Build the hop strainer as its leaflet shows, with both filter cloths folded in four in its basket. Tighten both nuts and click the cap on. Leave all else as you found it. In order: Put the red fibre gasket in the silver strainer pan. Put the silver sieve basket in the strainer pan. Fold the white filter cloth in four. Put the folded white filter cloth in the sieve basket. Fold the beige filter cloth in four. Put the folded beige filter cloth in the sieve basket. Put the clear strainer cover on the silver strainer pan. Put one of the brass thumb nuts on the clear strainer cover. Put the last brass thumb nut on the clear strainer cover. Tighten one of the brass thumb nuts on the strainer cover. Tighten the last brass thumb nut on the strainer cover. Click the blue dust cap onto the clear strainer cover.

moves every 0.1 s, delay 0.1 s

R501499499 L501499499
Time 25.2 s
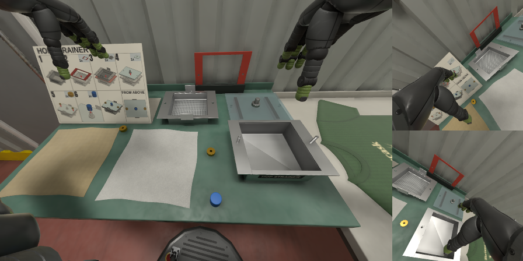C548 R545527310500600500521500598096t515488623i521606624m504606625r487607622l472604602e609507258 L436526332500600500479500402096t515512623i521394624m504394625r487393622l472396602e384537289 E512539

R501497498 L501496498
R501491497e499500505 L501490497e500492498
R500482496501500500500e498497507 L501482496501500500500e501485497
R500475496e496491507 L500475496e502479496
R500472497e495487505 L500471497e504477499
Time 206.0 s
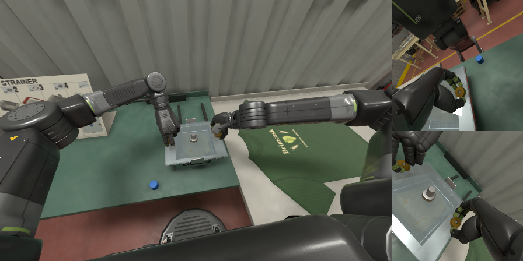C551 R526610338500600500458500591028t515526624i524569625m505570625r490543557l478541551e613543302 L472610331501600500458500591028t516475624i525431626m506432626r490457556l478458551e412556301 E491549

R500499499500468500500i499500500m501499500r500499506l501499505e509488489 L499499498500468500500i499500500m500499500r500501503l500501503e474501486
R500499498500464500500l500500503 L499498498500464500500r500499505l501501506
R500498499500462500500i500498500r500499505l500500503 L499499498500462500500m500502500r500501505
R499499500500463500500r500500502l500500502 L499500499500463500500r500501505e471497481
R499498501501465500500r500500502e499505502 L500499499501465499500
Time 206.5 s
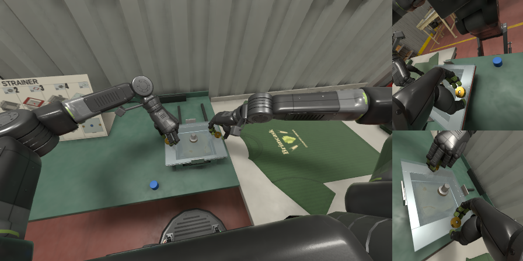C550 R526611338501600499419501559034t515522624i523571625m506571625r490541564l478540557e616539299 L472610331500600500419500558034t515478624i524429625m506428625r490459563l479461558e400558295 E491549

R499498500500464500500e498519505 L500498499501464499500e483496488
R499499499500459501500l501500501e496531508 L500498498500460500500m500501501
R499499498500455501500e489532514 L499498499500456500500e478482480
R499500498500454501500 L499499498501454500500
R499498498500457500500l500499501 L499499499501458499500e487474487
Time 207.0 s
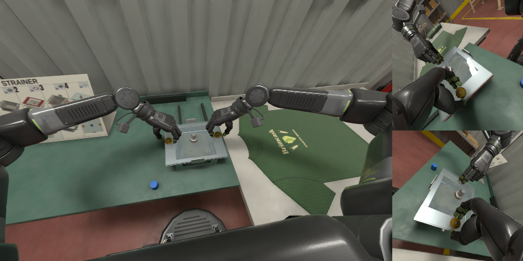C551 R526610339500600500400500497034t515522624i523570625m506571625r490541566l479540559e614548302 L472610331499600500400499497033t515478624i524429625m506429625r490460566l479461559e388553285 E491549

R499498499500459500500 L500499498500460499500
R499499499500460500500 L500499498499460499500e494498494
R499499499500459500500 L501498498500459500500e497522497
R500500499501458500500 L500499499500457500500e502538501
R500499499501454500500 L499498501501453500500e511545507
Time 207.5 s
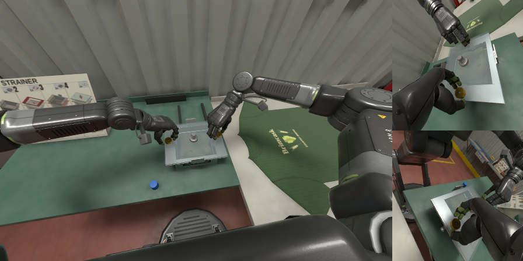C551 R526610338500600500421500439034t515522624i523570625m506571625r490540566l479539560e602552312 L472610331499600500421499439033t515478624i524429625m506429626r490460566l479461559e384549281 E491549

R500500499501447499500e457495523 L500499500500446500500m500501500
R499499499500443499500t500505500i500495500m500494500 L500499500500442500500t500495500i500506500m500507500
R500499500500444499500t500511500i500489500m500488500e458492517 L500498500501444501500t500489500i500512500m500512500
R500499499500451499500i500489500e466489512 L500499499501450501500t500489500i500512500m500506499
R500498499501462499500t500503499i500501499m500501499l500500499e474483508 L501498499500461501500t500502500i500506500m500506499
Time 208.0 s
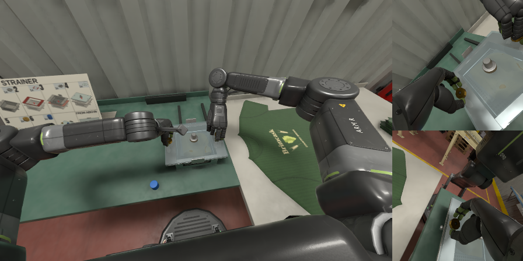C551 R526610338500600500494500400029t515524624i523568625m506568625r490540566l479539560e583551321 L472610331501600499493499400028t515476624i524432626m506433626r490460566l479461559e395563289 E491549

R500499499501475500500t501515495i499497497m500498496r500500498l500500498 L501499499499474501500t503490497i499504498m500505497e523503515
R500499499501488500500t502529488i498490495m499491494r500500497l501500497 Lt506476492i498510496m499512495r500500498l500499498
Rt502533486i498485495m499487494 L500500498500496501500t507462485i497516493m499517492r500500497l501500497
Rt502531487i498484495r500500497l501501497 Lt508461483i497517493m499518491
Rt502533486i498481494m500485494r500500497 Lt508461483i497518493r500500497l501500497
